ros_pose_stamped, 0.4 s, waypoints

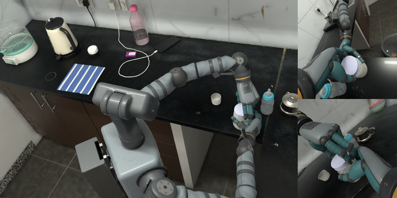R 537 105 923, 2 94 -34, 100 -2 -1, 70, tips 19 4 125, 21 89 125, 4 89 125, -13 88 122, -28 85 110. L 540 103 961, 1 0 -100, 20 98 0, 65, tips 17 -4 125, 23 -85 125, 6 -84 126, -10 -43 56, -22 -42 51. Camera 52 -622 2060, 10 67 -74, 92 -35 -19
right_pose: {position: {x: 0.5371, y: 0.1054, z: 0.9233}, orientation: {x: -0.586, y: -0.573, z: -0.407, w: 0.403}}
right_gripper: {position: 0.0696}
right_thumb: {thumb_x: 0.0187, thumb_y: 0.0043, thumb_z: 0.1246}
right_index: {index_x: 0.0207, index_y: 0.0888, index_z: 0.1250}
right_middle: {middle_x: 0.0035, middle_y: 0.0890, middle_z: 0.1245}
right_ring: {ring_x: -0.0129, ring_y: 0.0878, ring_z: 0.1216}
right_little: {little_x: -0.0275, little_y: 0.0851, little_z: 0.1096}
left_pose: {position: {x: 0.5399, y: 0.1032, z: 0.9610}, orientation: {x: 0.101, y: 0.995, z: -0.001, w: 0.003}}
left_gripper: {position: 0.0651}
left_thumb: {thumb_x: 0.0172, thumb_y: -0.0043, thumb_z: 0.1246}
left_index: {index_x: 0.0228, index_y: -0.0851, index_z: 0.1252}
left_middle: {middle_x: 0.0057, middle_y: -0.0836, middle_z: 0.1256}
left_ring: {ring_x: -0.0099, ring_y: -0.0431, ring_z: 0.0561}
left_little: {little_x: -0.0218, little_y: -0.0416, little_z: 0.0505}

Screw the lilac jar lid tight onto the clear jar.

right_pose: {position: {x: 0.5370, y: 0.1031, z: 0.9238}, orientation: {x: -0.580, y: -0.578, z: -0.404, w: 0.408}}
right_gripper: {position: 0.0550}
right_thumb: {thumb_x: 0.0175, thumb_y: 0.0431, thumb_z: 0.1176}
right_index: {index_x: 0.0206, index_y: 0.0679, index_z: 0.1234}
right_middle: {middle_x: 0.0044, middle_y: 0.0782, middle_z: 0.1237}
right_ring: {ring_x: -0.0127, ring_y: 0.0834, ring_z: 0.1217}
right_little: {little_x: -0.0277, little_y: 0.0856, little_z: 0.1096}
left_pose: {position: {x: 0.5381, y: 0.1053, z: 0.9601}, orientation: {x: 0.110, y: 0.994, z: 0.001, w: 0.000}}
left_gripper: {position: 0.0501}
left_thumb: {thumb_x: 0.0062, thumb_y: -0.0383, thumb_z: 0.1196}
left_index: {index_x: 0.0223, index_y: -0.0642, index_z: 0.1225}
left_middle: {middle_x: 0.0069, middle_y: -0.0645, middle_z: 0.1207}
left_ring: {ring_x: -0.0101, ring_y: -0.0425, ring_z: 0.0560}
left_little: {little_x: -0.0214, little_y: -0.0417, little_z: 0.0504}
